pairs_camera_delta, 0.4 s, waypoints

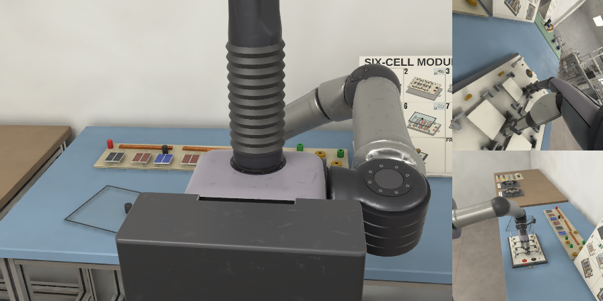R 150 135 1190, 4 90 43, 99 2 -15, 81, tips 13 -8 104, 20 86 105, 5 86 105, -8 34 55. Base. Camera 694, -5 -89 -45

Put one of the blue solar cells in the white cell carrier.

position x=-3 y=-68 z=-35 grip=-1 thumb thumb_x=+0 thumb_y=+0 thumb_z=+0 index index_x=+0 index_y=+0 index_z=+0 middle middle_x=+0 middle_y=+0 middle_z=+0 ring ring_x=+0 ring_y=+0 ring_z=-1 | base forward=+1 left=+2 turn_left=-0.1
